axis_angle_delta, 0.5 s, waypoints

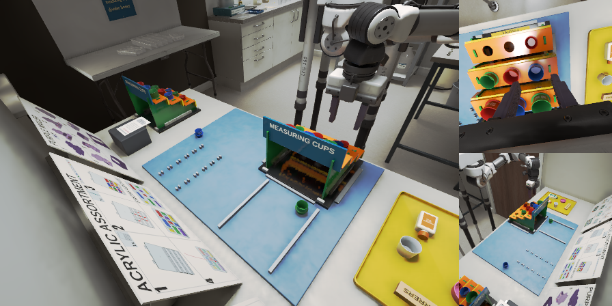R 590 146 207, -2 0 -100, 7 100 0, 52. Base. Camera 1145 234 554, -56 -51 -66, -61 79 -9

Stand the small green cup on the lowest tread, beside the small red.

position: 13.0 -1.4 4.0; rotation: 0.04 0.07 -1.00 42.4
base: 0.0 0.0 0.0
